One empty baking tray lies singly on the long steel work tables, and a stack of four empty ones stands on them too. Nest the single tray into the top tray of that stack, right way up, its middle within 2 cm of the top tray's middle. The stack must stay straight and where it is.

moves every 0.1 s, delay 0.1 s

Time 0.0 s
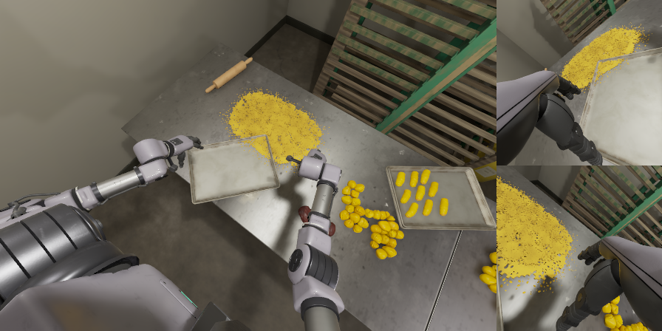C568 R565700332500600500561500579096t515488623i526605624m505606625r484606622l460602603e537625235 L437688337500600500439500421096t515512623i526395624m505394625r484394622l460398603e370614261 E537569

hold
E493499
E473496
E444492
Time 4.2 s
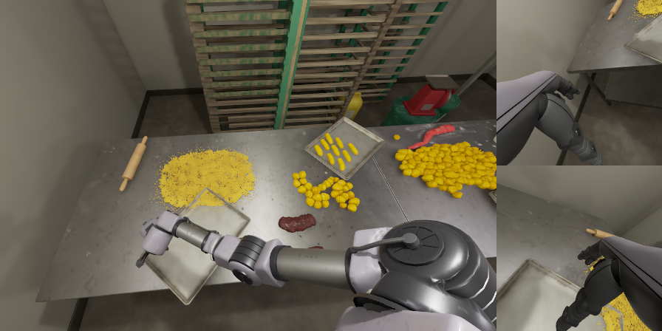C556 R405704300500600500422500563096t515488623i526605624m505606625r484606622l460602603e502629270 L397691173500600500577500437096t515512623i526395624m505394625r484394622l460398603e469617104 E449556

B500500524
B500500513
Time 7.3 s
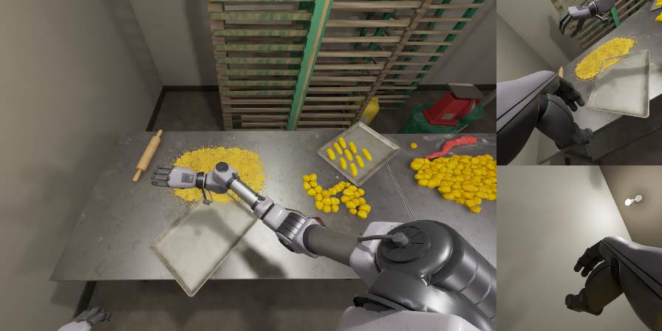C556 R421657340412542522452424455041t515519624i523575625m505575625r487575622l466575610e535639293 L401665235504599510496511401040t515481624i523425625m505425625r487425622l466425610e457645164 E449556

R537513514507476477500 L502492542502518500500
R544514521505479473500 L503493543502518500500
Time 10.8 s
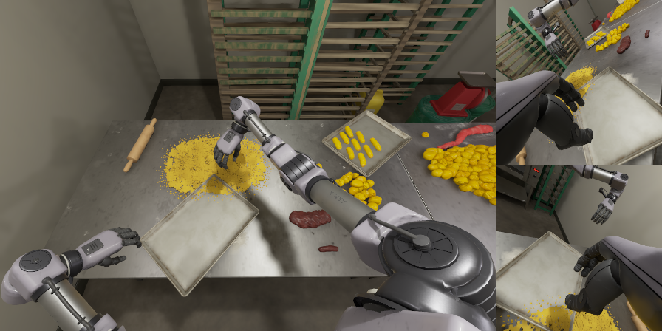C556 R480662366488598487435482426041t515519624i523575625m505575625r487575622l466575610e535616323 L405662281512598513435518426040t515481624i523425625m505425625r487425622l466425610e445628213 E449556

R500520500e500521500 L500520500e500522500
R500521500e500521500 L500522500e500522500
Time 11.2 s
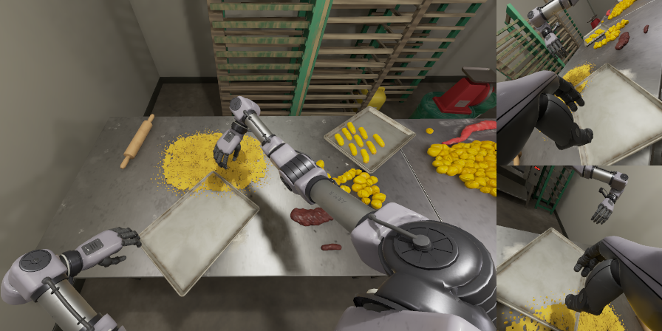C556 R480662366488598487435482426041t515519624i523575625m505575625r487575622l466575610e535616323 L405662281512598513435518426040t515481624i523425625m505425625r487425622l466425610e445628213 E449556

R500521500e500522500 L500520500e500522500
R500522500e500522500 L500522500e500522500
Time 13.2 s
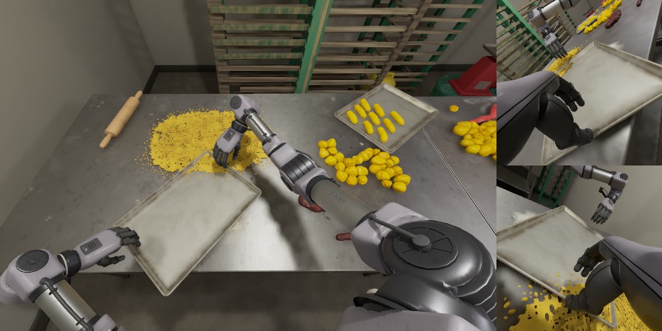C556 R480660366488598487435482426041t515519624i523575625m505575625r487575622l466575610e536615323 L405660280512598513435518426040t515481624i523425625m505425625r487425622l466425610e445626213 E449556

hold
hold
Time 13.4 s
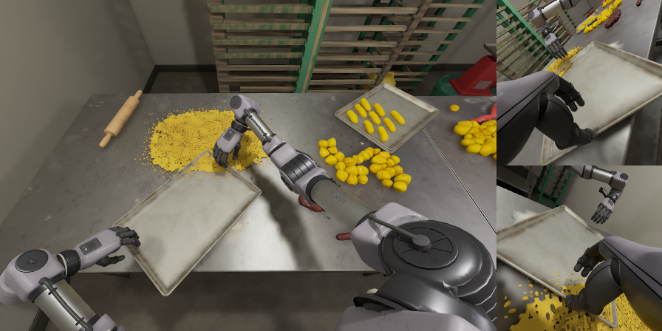C556 R480660366488598487435482426041t515519624i523575625m505575625r487575622l466575610e536615323 L405660281512598513435518426040t515481624i523425625m505425625r487425622l466425610e445626213 E449556

hold
R500504500t500501500i500498500m500498500r500498500l500499500 L500504499t500499500i500502500m500502500r500502500l500501500
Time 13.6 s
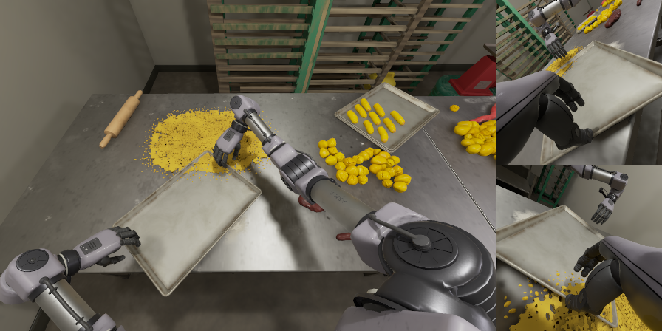C556 R480660366488598487435482426041t515519624i523575625m505575625r487575622l466575610e536615323 L405660281512598513435518426040t515481624i523425625m505425625r487425622l466425610e445626213 E449556

R499509499t500505500i500495500m500495500r500495500l501496500 L500509498t500496500i500505500m500505500r500505500l501504500
R499516498m500495500r500495500 L499517497500500501500m500505500r500505500
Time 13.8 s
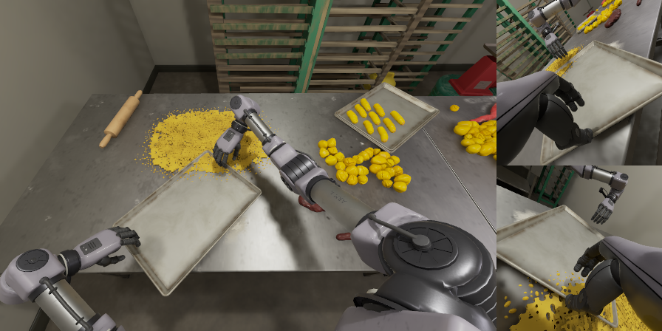C556 R480661366488598487435482426040t515519624i523574625m505574625r487574622l466575610e535615323 L405661281512598513435518426039t515480624i523426625m505426625r487426622l466425610e445626213 E449556

R499522498t500504500i500495500m500495500r500495500l501496500 L499522497t500496500i500505500m500505500r500505500l501504500
R499524499t500504500i500495500m500495500r500495500l501495500 L500525498t500497500i500505500m500505500r500505500l501505500
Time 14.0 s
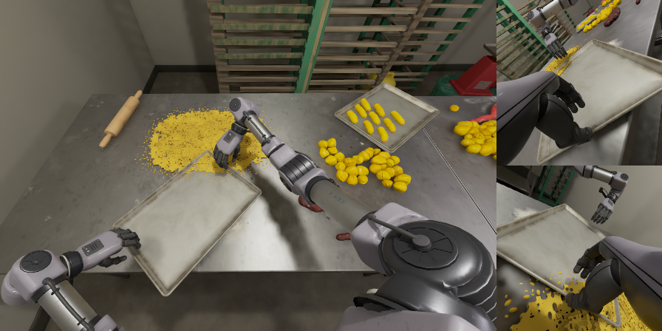C556 R480665366488598487435482426032t515523624i523571625m505570625r487570622l467572610e534615322 L404665280512598513435518426032t515477624i523429625m505430625r487430622l467428610e445627212 E449556

R499523500500499500500i500495500m500495500r500495500l501495500 L500524499t500497500i500505500m500505500r500505500l501505500
R499517500t500504500i499495500m500495500r500495500l501495500 L499518500t500497500i499505500m500505500r500505500l501505500
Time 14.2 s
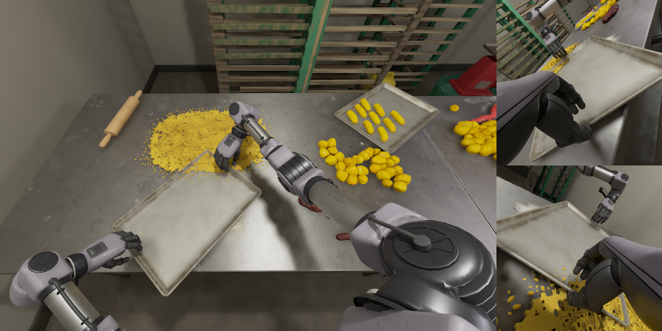C556 R479670366488598486435482426027t515525624i522567625m505567625r487567622l467569610e532613322 L404670280512598513435518426028t515476624i522433625m505433625r487433622l467431610e446627212 E449556

R500512500t500504500i499495500m500495500r500495500l501494500 L499512500t500496500i499505500m500505500r500505500l501506500
R500506500t500504500i499495500m500495500r500495500l501494500 L500505500t500496500i499505500m500505500r500505500l501506500
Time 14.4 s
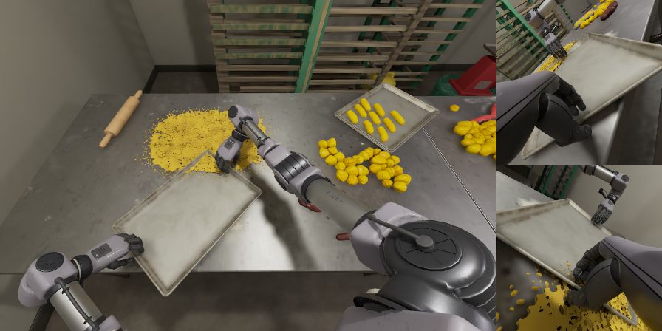C556 R479673366488598486436482426024t515526624i522565625m505565625r488565622l468566610e531613322 L404673280512598513435518426024t515474624i522435625m505436625r488435622l468434610e445627212 E449556

Rt499503500i499494500m500495500r500494500l501494500 Li499506500m500505500r500505500l501506500
Rt499502501i499494500m500495500r501494500l501494500 Lt499497501i499506500m500505500r500505500l501506500
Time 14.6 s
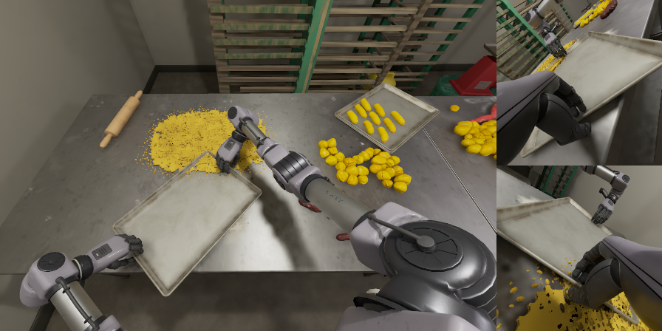C556 R479674366488598487436482426016t516530624i522561626m505561625r488561622l469562610e530612322 L404673280511599513435517426017t516471624i522439626m505439625r488439622l469438610e445627212 E449556

Rt499503501i499494500m500495500r501494500l501494500 Lt499497501i499506500m500505500r500505500l501506500
Rt499503501i499493500m500495500r501494500l501494500 Lt499496500i499506500m500505500r500506500l501506500
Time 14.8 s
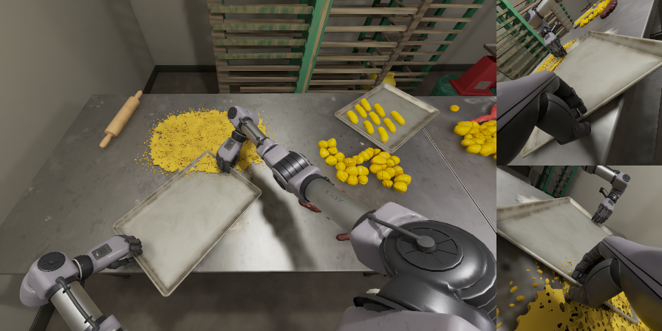C556 R479673366488598487436482425011t516532624i521558626m505558626r488557622l470558610e530612323 L404673280511599513435517426012t516470624i521443626m505443626r488442622l470442610e445627212 E449556

Rt499505500i499493500m500494500r501494499l501494500 Lt499494500i500501500m500501500r500506500l501505500
Rt499506499i500497499m500494499r501493499l501494499 Lt499494499i500500499
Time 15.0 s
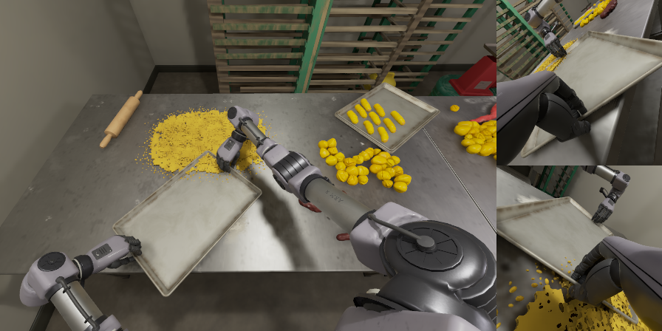C556 R479673366488598487436482425006t515534625i521555627m505556626r489554622l470554610e530612322 L404673280511599513435517426008t515467625i521445626m505445626r489446622l470446610e445627212 E449556

Rt500509497i499492497m500496498l501495499 Lt500497500r500501499
R502503499t502526490i499484494m500492496r500496498 L502502498t501488496i499511497m500506498r500504498l501504499
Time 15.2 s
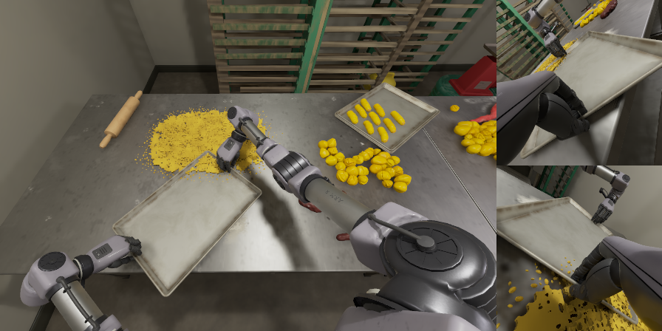C556 R479673366488598487436482425005t515534625i521553626m505554626r489552623l471550609e530612322 L404673280511598513435517426006t515465625i521444626m505444626r489447623l471448610e446627212 E449556

R502501499t505539480i498477489m500489494r501493497 L502500499t503474488i498519493m500510495r500506498
R502500499t506543477i498475488m500488494 L501499499t506462479i498525488m500513493r501507497
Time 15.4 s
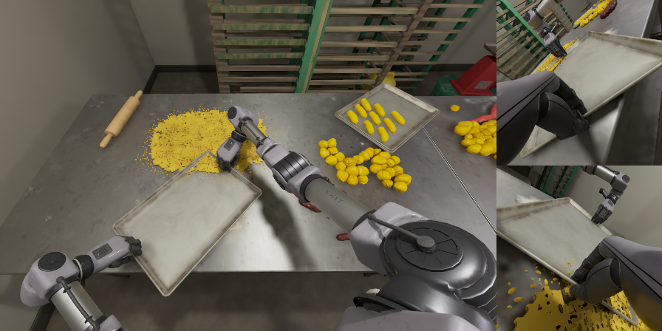C556 R479673366488598486436482425003t515534625i521552626m505553625r489551622l472549609e530612322 L404673280511598513435517426005t515464624i521445626m505444626r489446622l471449610e446627212 E449556

R502499500i498475487 L500498499t506462479
R501497501 L499496499500499500500m500511495r501506497
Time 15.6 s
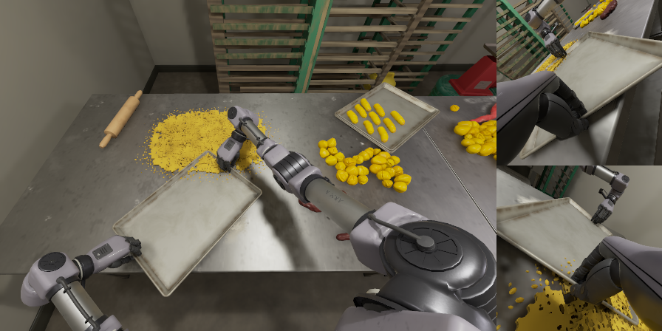C556 R479673366488598486436481426002t514535625i521552626m505552625r489551622l472548609e530612323 L404673280512598514435518426002t515464624i521447625m505447625r489448622l472451609e445627212 E449556

R500494501 L499493500i498523489
R499488500 L499488499
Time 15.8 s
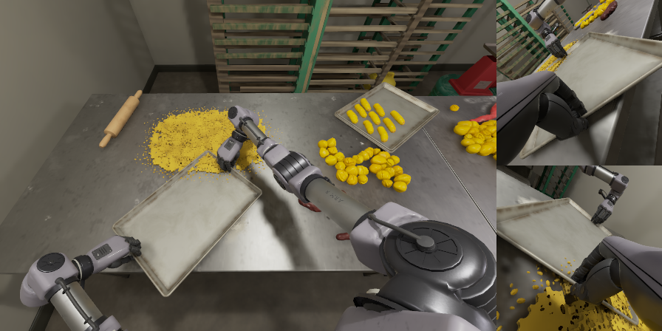C556 R479673366488598486436481426002t514535625i521552626m505552625r489551622l472548609e530612323 L404673280512598514435518426002t515463624i521447625m505446625r489448622l472451609e445627211 E449556

R498483499 L498483498
R494478493 L494478492
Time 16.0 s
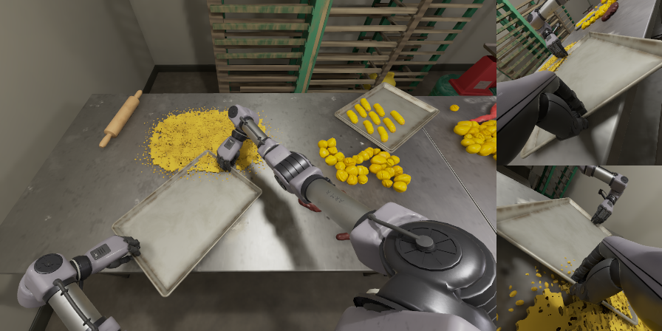C556 R479670365488598486436481426002t514535625i521552626m505552625r489551622l472548609e532614322 L404670279512598514436519426002t515464624i521447626m505447625r489448622l472451609e445628211 E449556

R490475484 L489475483
R487473470 L487472468
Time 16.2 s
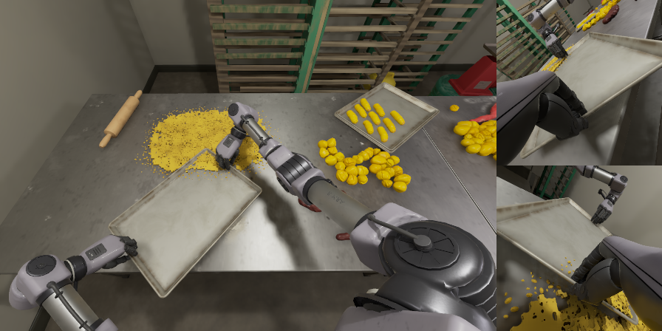C556 R478666364488598486436481426002t514535625i521552626m505552625r489551622l472548609e535617320 L403666277512598515436519426002t515464624i521447626m505446625r489448622l472451609e444628209 E449556

R487471458 L488470456
R491471450 L492471447499499501500
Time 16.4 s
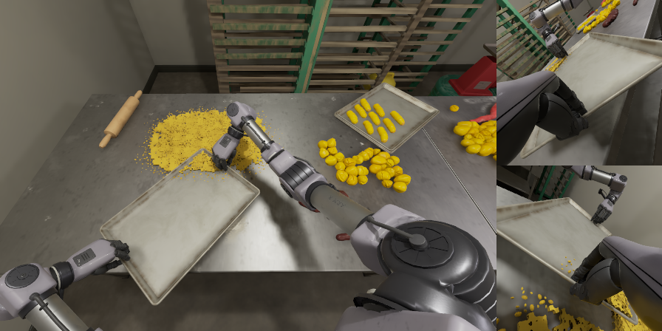C556 R475660357488598486436481425002t514535625i521552626m505552625r489551623l472548609e539623316 L400660270512598515436519426002t515463624i521447626m505446625r489448622l472451609e442630203 E449556

R494470445500499499500 L496471442
R498470445 L500472441499498500500
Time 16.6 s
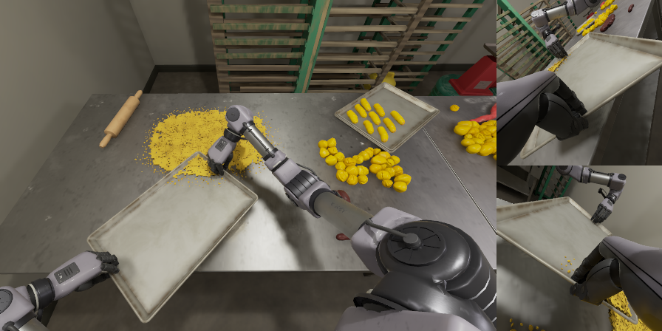C556 R473654346488598486436482425002t514535625i521552626m505553626r489551623l472548609e543628312 L399654260511598515436519426002t515463624i521447626m505446625r489448622l472451609e440633192 E449556

R501472449500499499500 L504473444
R506476459500499499500 L510476455
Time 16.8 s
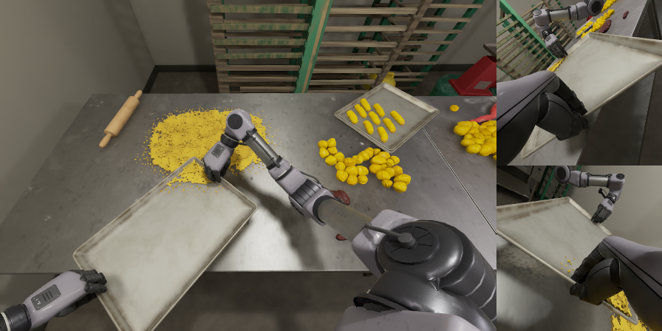C556 R473648335488598486437482425002t514535625i521552626m505553626r489551623l472548609e546632309 L400648248511598515437519425002t515463624i521447626m505446625r489448622l472451609e437634180 E449556

R511480469500499499500 L513479466498499500500
R512484481500499499500 L514485478
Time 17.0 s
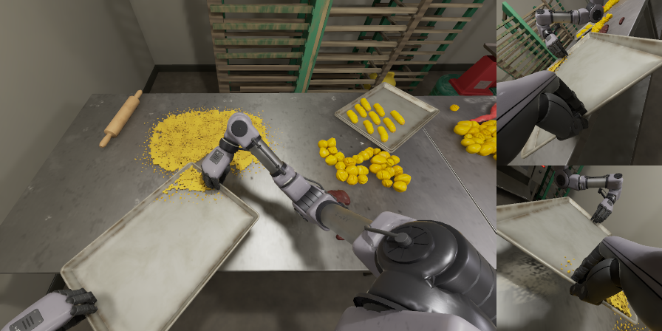C556 R474643327488598486437481424002t514535625i521552626m505552625r489551623l472548609e549634307 L402643239511598515437519425002t515463624i521447626m505446625r489448622l472451609e436634170 E449556

R510489489 L511490487
R506494495 L507494494
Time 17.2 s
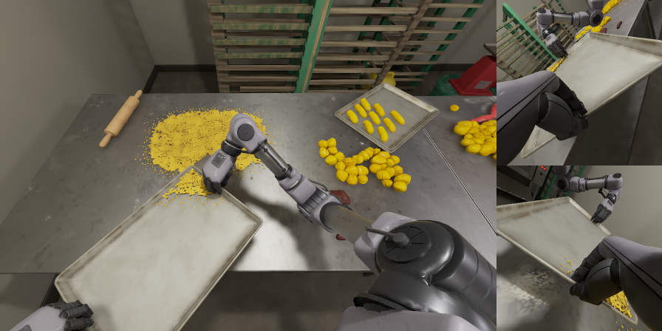C556 R477641323488598486438481424002t514535625i521552626m505552625r489551623l472548609e552634307 L405641235511598515438518424002t515464624i521447626m505446625r489448622l472451609e436634165 E449556

hold
L500499499
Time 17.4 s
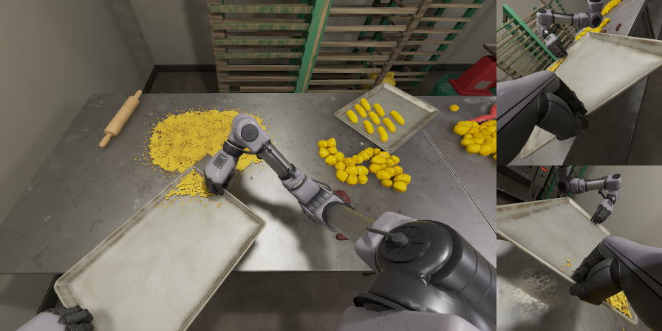C556 R478640322488598486438481424002t514535625i521552626m505552625r489551623l472548609e553634307 L406640234512598515438519424002t515464624i521447626m505447625r489448622l472451609e436634163 E449556

hold
R500499501501500498500
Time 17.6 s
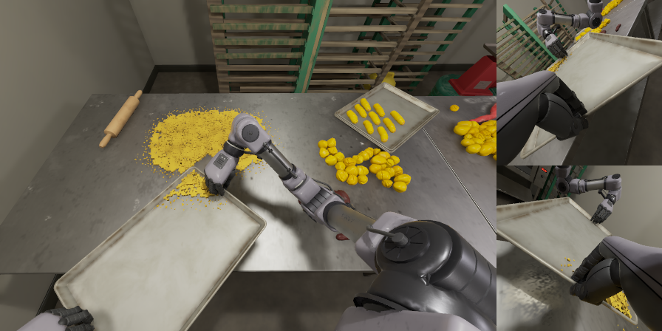C556 R478640322488598485438481424002t514535625i521552626m505552625r489551623l472548609e553634307 L406640234512598515438519424002t515464624i521447626m505447625r489448622l472451609e436634163 E449556

R500499501
hold
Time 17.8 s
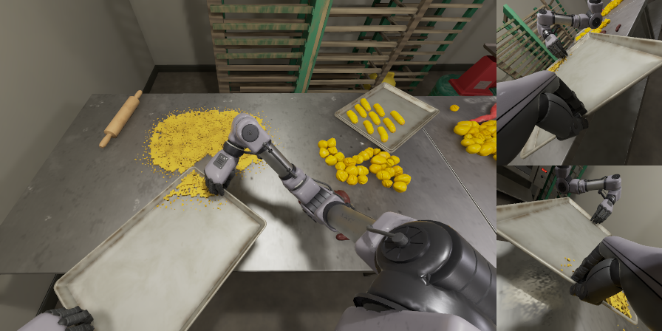C556 R478640322489598485438481424002t514535625i521552626m505552625r489551623l472548609e553634307 L406640234512598515438519424002t515463624i521447626m505446625r489448622l472451609e436634163 E449556

hold
hold
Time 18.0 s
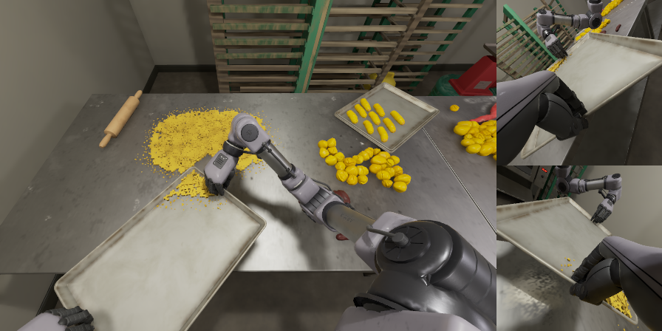C556 R478640322489598485438481424002t514535625i521552626m505552625r489551623l472548609e553634307 L406640234512598515438519424002t515463624i521447626m505446625r489448622l472451609e436634163 E449556

hold
B498499499
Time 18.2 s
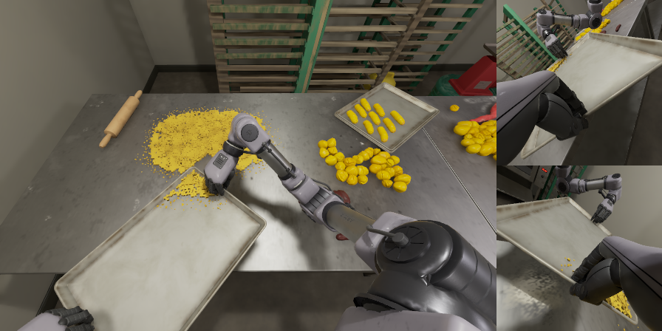C556 R478640322489598485438481424002t514535625i521552626m505552625r489551623l472548609e553634307 L406640234512598515438519424002t515463624i521447626m505446625r489448622l472451609e436634163 E449556

B494495497
B487489494
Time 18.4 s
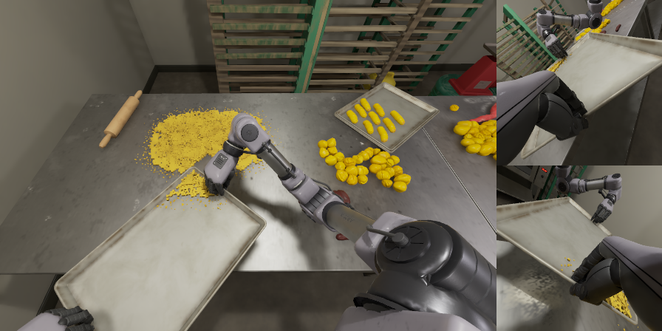C556 R477640322489598485438481424002t514535625i521552626m505552625r489551623l472548609e553634307 L406639234512598515438519424002t515463624i521447626m505447625r489448622l472451609e436634163 E449556

R502499501501500499500 B480484492
Lt508462479i498524488 B473479489
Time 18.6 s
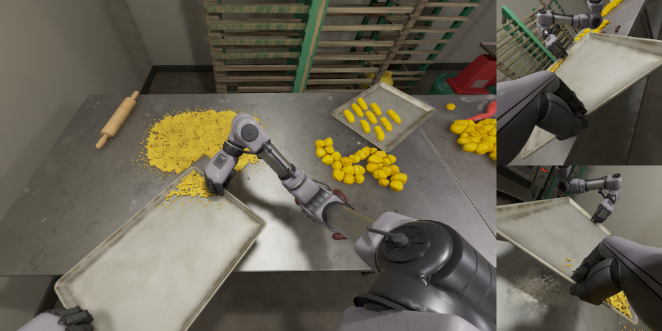C556 R477640322489598485438481424002t514535625i521552626m505552625r489551623l472548609e553634307 L406639234512598515438519424002t515463624i521447626m505447625r489448622l472451609e436634163 E449556

B467474486
B461470483
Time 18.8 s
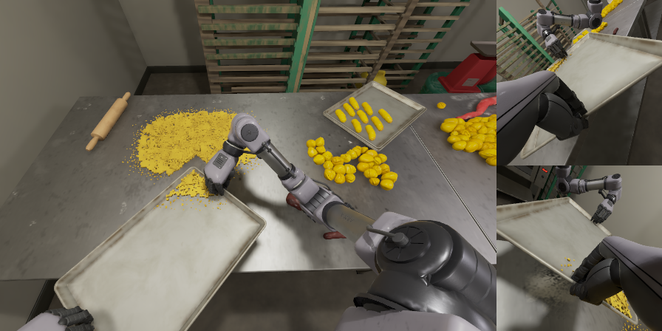C556 R477640322488598485438481424002t514535625i521552626m505552625r489551623l472548609e553634307 L406639234512598514438519424002t515464624i521447626m505447625r489448622l472451609e436634163 E449556

B456466481
B451462480
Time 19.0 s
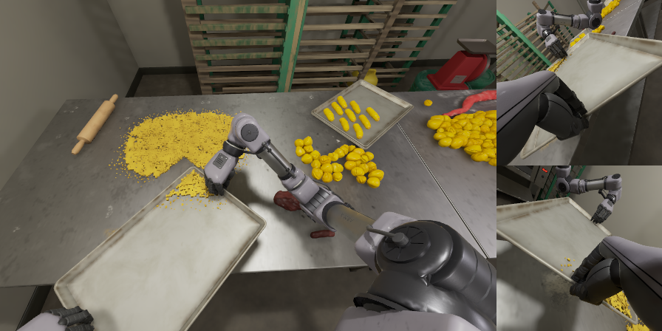C556 R477640322488598485438481424002t514535625i521552626m505552625r489551623l472548609e553634307 L406639234512598514438519424002t515464624i521447626m505447625r489448622l472451609e436634163 E449556

B448460479
L500499500499499502500 B444458477
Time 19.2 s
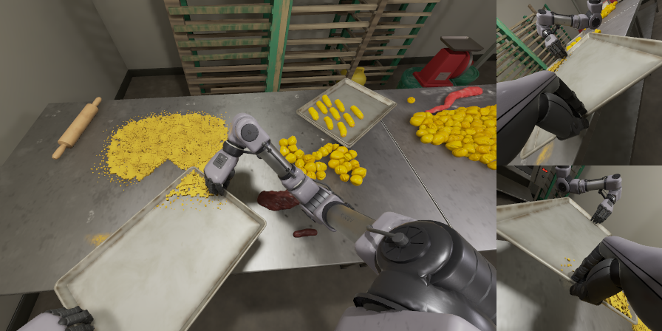C556 R477640322488598485438481424002t514535625i521552626m505552625r489551623l472548609e553634307 L406640234512598514438519424002t515464624i521447626m505447625r489448622l472451609e436634163 E449556

B443456475
B441455475
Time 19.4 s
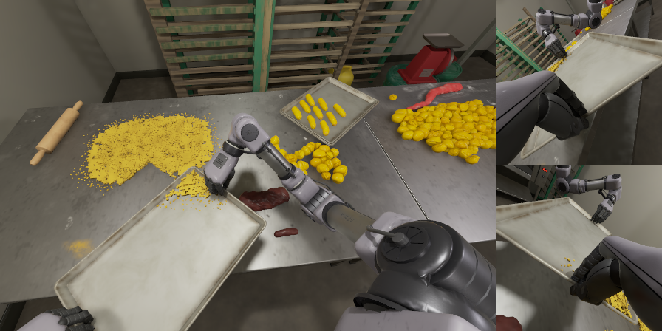C556 R478640322489598485438481424002t514535625i521552626m505552625r489551623l472548609e553634307 L406640234511598514438518424002t515464624i521447626m505447625r489448622l472451609e436634163 E449556

B440454475
B440455475
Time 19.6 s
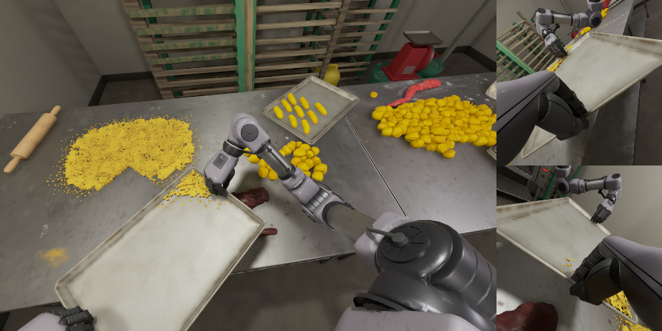C556 R478640322488598485438481424002t514535625i521552626m505552625r489551623l472548609e553634307 L406640234511598514438518424002t515464624i521447626m505447625r489448622l472451609e436634163 E449556

B441455475
R500499500 B443456476
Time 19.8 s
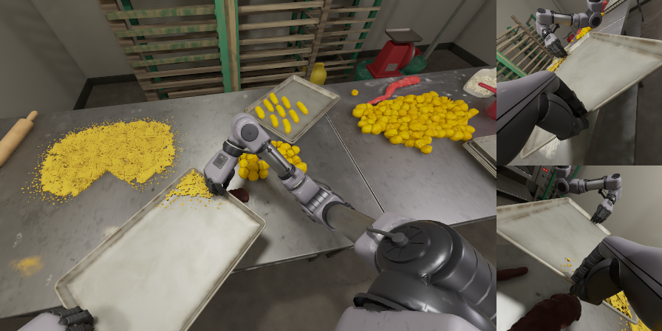C556 R478640322488598485438481424002t514535625i521552626m505552625r489551623l472548609e548634308 L406640234511598514438518424002t515464624i521447626m505447625r489448622l472451609e432634162 E449556

B446458477
B450462479
